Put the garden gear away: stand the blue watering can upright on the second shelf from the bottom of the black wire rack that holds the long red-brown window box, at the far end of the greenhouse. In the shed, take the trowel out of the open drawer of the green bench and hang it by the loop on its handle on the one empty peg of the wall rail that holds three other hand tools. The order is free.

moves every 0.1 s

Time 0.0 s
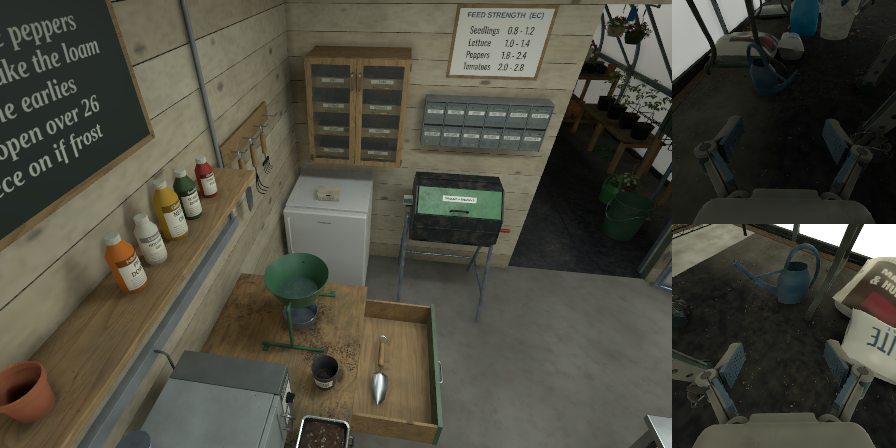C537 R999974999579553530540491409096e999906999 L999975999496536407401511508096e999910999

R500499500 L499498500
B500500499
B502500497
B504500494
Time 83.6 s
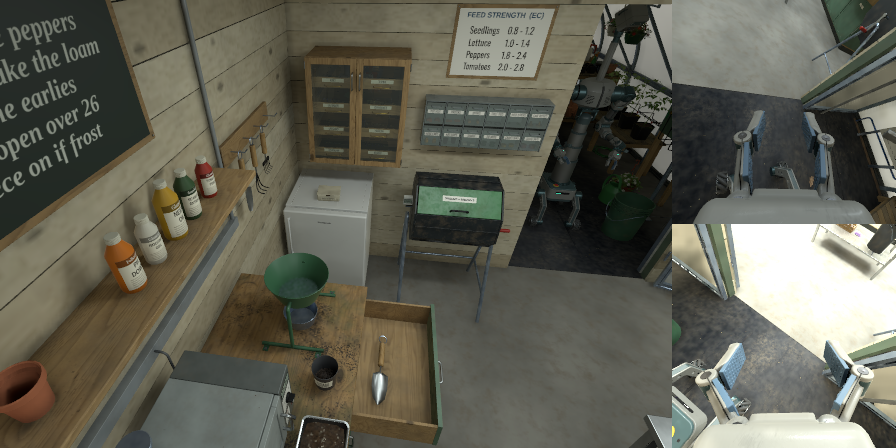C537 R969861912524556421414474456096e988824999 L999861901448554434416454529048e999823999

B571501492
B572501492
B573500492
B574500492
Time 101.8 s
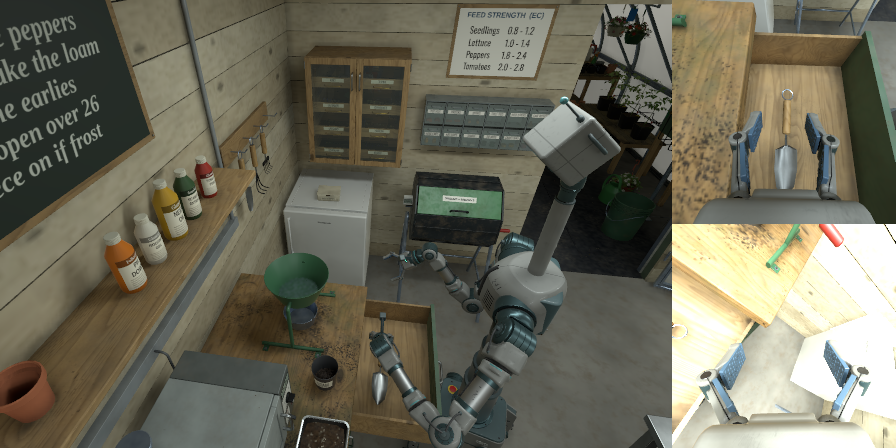C537 R555802550421561513473448581096e651824521 L541816469512570571598500483056e577788363

hold
hold
hold
hold
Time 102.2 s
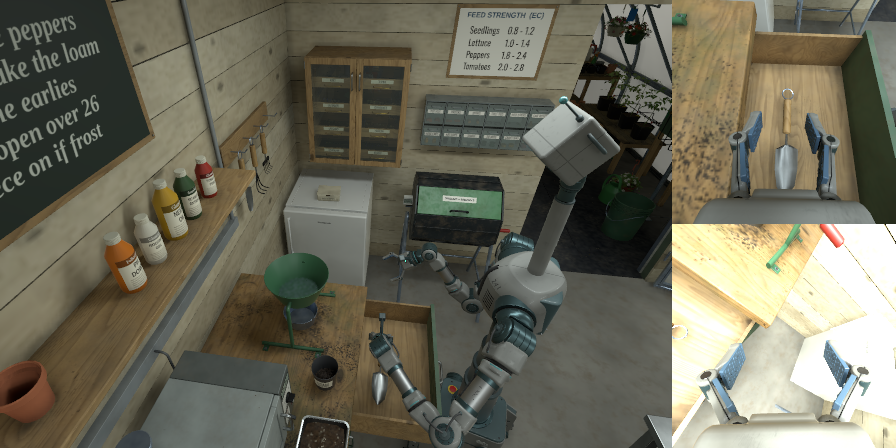C537 R554802550422561513473448581096e651824520 L540817469512570571599500483056e577788363

hold
hold
Le495491497
Le491481494
Le490478493
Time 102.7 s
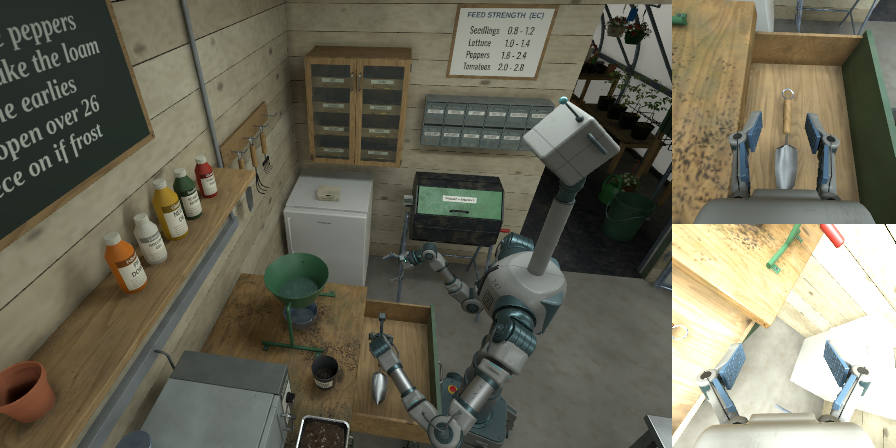C537 R554802550421561513473448581096e651824520 L540817469512570571599500483056e575784362

Le490478494
Le491479495
Le492481497
hold
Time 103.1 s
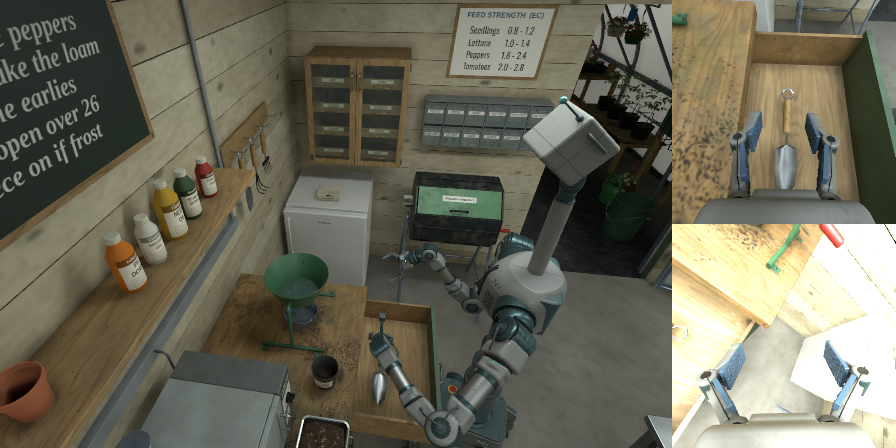C537 R554802550421561513473448581096e651824520 L540817469512570571599500483056e571775359

hold
hold
L502512502
L504528504500501500500
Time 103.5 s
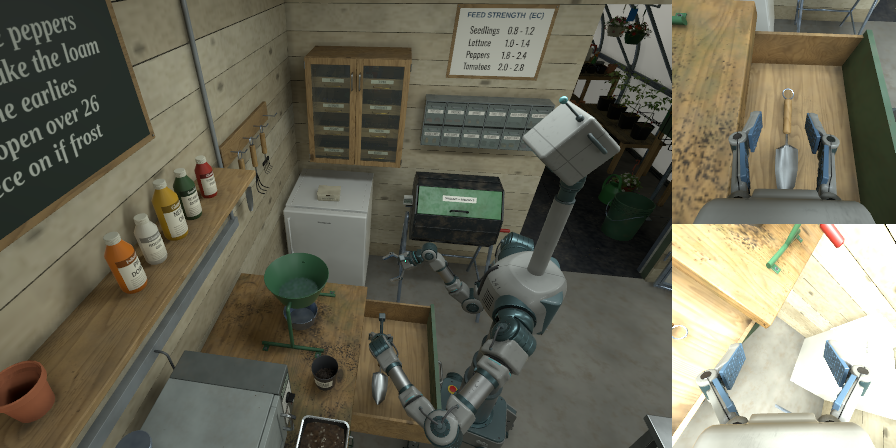C537 R554802550421561513473448581096e651824520 L541819469512570571598500483056e571775360

L505541505
L506548506500501500500
L506552507500502500500
L506550506
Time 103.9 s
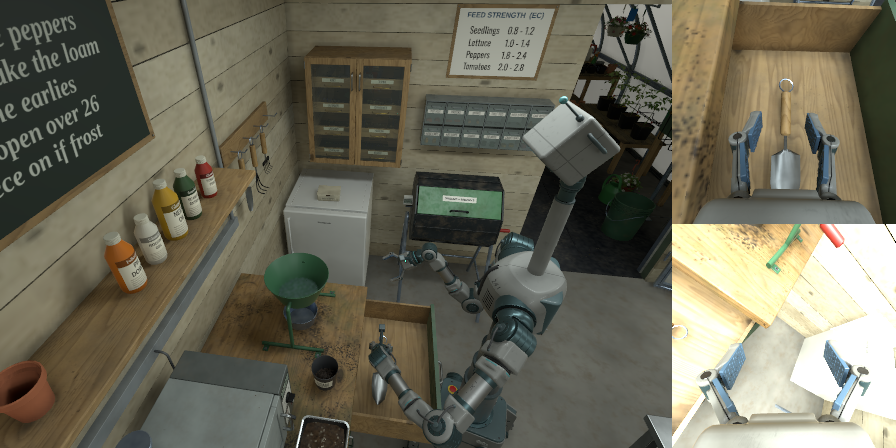C537 R554802550422561513473448581096e651824520 L542839472515569571598499480056e573785365

L505541505500501501500
L504529504
L503514502
L501503501
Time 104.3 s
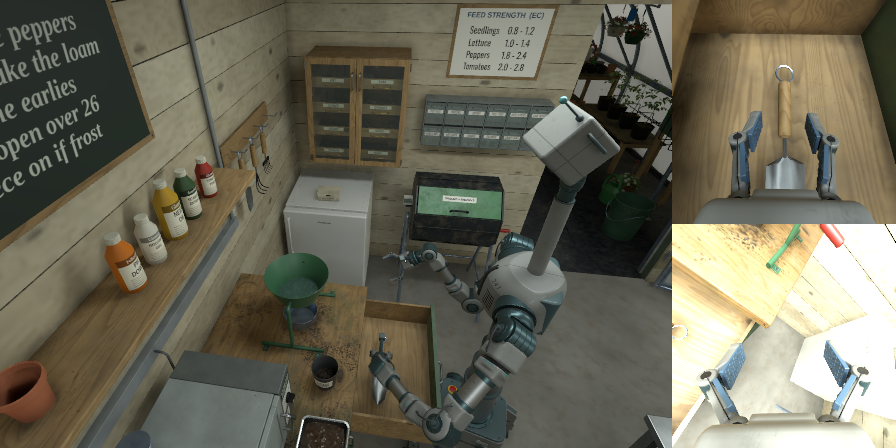C537 R554802550422561513473448581096e651824520 L544853473515569571598500479056e575791369

L501499500
hold
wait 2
L501498500
L501498499
